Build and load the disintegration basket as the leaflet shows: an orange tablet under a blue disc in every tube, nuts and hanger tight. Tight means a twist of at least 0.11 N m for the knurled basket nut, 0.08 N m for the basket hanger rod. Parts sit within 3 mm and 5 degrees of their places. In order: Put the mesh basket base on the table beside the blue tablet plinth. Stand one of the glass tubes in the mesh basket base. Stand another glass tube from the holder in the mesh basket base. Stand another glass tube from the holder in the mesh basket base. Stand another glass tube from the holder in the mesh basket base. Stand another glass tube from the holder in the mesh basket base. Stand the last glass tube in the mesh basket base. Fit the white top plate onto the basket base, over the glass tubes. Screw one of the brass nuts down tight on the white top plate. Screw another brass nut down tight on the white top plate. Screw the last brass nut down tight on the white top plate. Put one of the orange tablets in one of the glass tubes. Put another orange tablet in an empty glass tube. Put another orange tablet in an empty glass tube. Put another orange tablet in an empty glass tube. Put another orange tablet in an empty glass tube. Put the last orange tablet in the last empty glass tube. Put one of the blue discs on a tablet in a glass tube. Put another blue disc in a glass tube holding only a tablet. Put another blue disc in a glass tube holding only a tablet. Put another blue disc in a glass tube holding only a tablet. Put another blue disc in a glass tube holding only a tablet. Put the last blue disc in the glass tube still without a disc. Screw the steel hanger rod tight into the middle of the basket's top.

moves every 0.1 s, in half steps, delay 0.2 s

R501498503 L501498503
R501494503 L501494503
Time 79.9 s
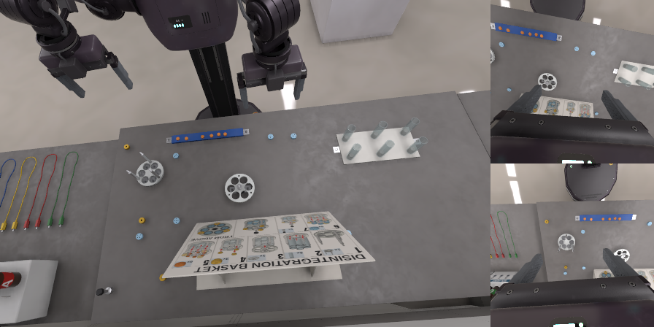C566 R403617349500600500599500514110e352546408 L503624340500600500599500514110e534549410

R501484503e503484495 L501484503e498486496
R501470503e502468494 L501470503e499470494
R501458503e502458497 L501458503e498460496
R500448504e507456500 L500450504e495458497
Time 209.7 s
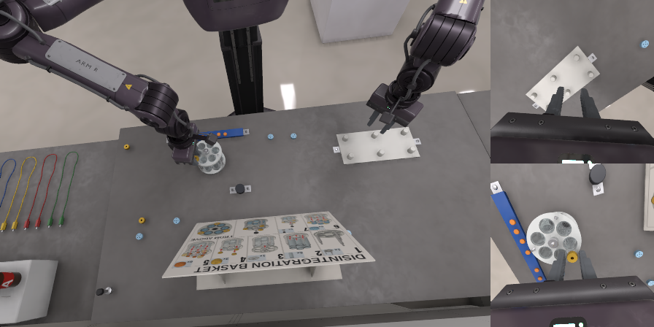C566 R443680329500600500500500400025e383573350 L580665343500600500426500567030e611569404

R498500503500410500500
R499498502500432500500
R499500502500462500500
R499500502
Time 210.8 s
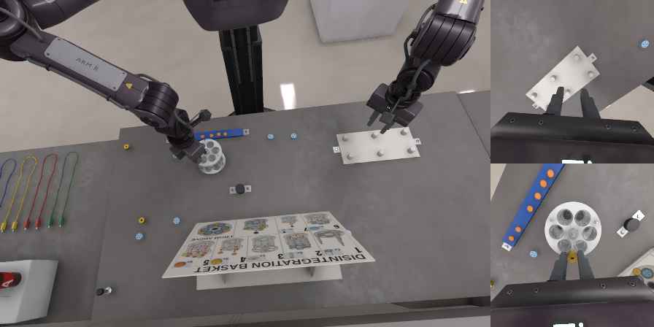C566 R443679329500600500574500433019e384571349 L580665343500600500426500567030e611569404

R499500502500606500500e497510501
R499500502500606500500
R499500502500606500500
R499500502498608499500
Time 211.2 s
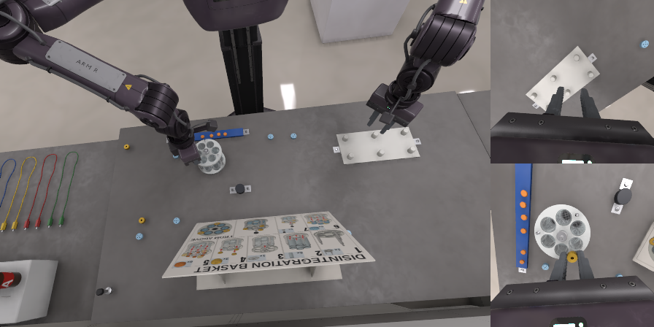C566 R444679329500600500517500401019e383574350 L580665343500600500426500567030e611568404

R499500502498608499500
R499500502500606500500e499512502 Le497500493
R499500502500608500500
R499500502500608500500
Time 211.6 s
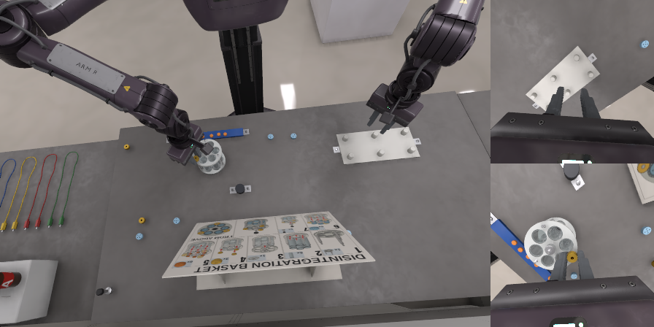C566 R443679329500600500447500415019e381577351 L580665343500600500426500567030e611568404

R499500502500608500500
R499500502500606500500e497506501
R499500502500606500500
R499500502500608500500
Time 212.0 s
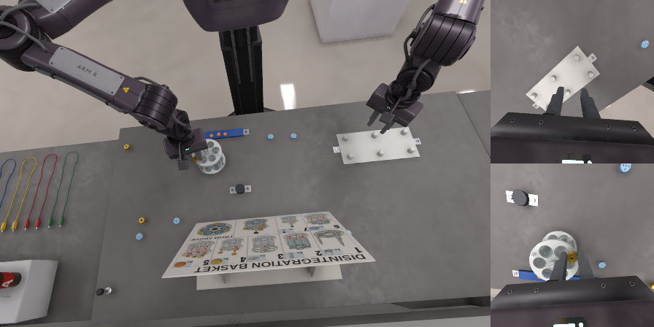C566 R443680329500600500400500492019e380580352 L580665343500600500426500567030e611568404

R499500502500608500500
R499500502500608500500
R499500502500608500500e500506500
R499500502500606500500
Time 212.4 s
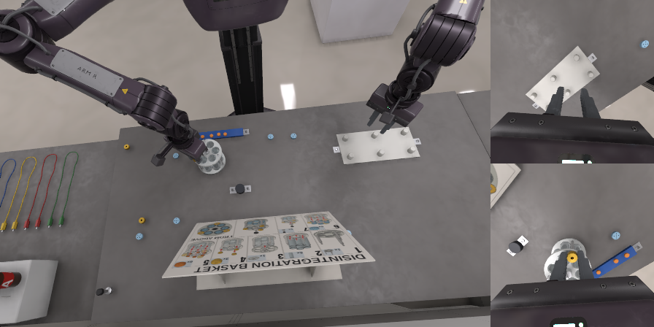C566 R443680329500600500420500560019e379583353 L580666343500600500426500567030e611568404

R499500502500606500500
R499500502500608500500
R499500502500608500500
R499500502500606500500e504504498
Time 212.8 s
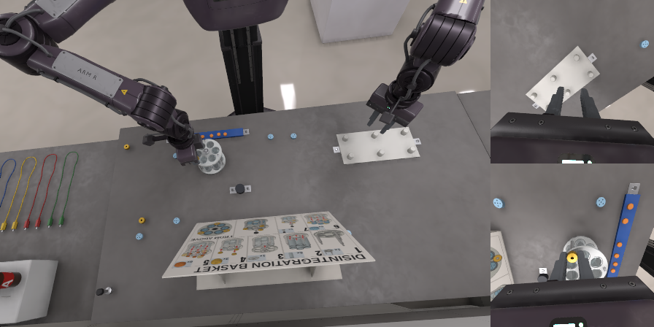C566 R443680329500600500490500600019e379585354 L580665343500600500426500567030e611568404

R499500502500608500500e507488493
R499500502500608500500
R499500502500606500500
R499500502500604500500e503510499
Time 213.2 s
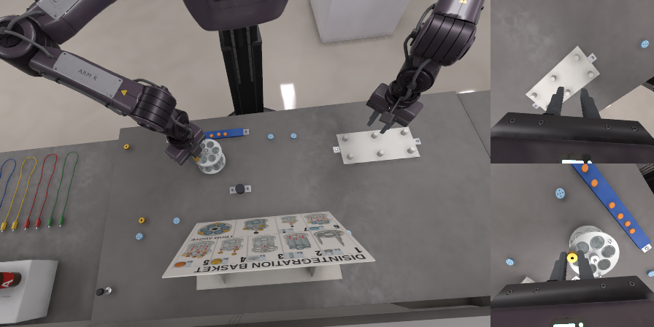C566 R443680329500600500575500566019e379586354 L580665343500600500426500567030e611568404

R499500502500590500500
R499500502500568500510
R499500502500538500506
hold
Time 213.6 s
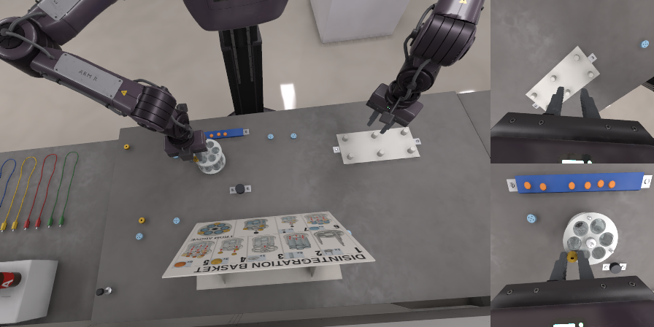C566 R443680329500600500600500506019e379587354 L580666343500600500426500567030e611568404

hold
hold
hold
R499498502500492500500
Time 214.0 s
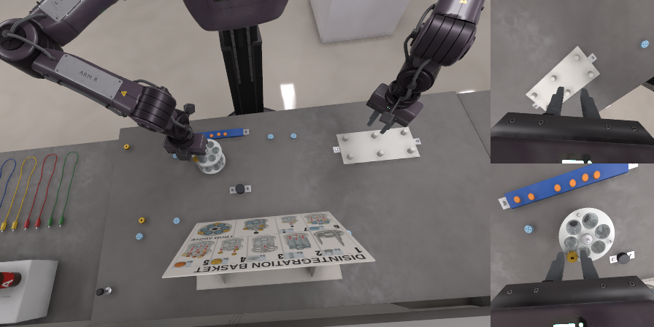C566 R443680329500600500599500489029e378588354 L580665343500600500426500567030e611568404

R499498502500454500500
R499498502500414500500e504486493
R499498502500396500500
R499498502500394500500
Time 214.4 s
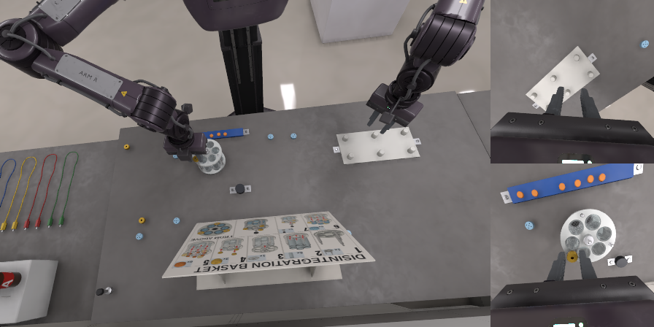C566 R443680329500600500599500514025e379586354 L580665343500600500426500567030e611568404

R500498504500394500500
R498498503498392499500e502486497
R499500502498392499500
R499498502500394500500
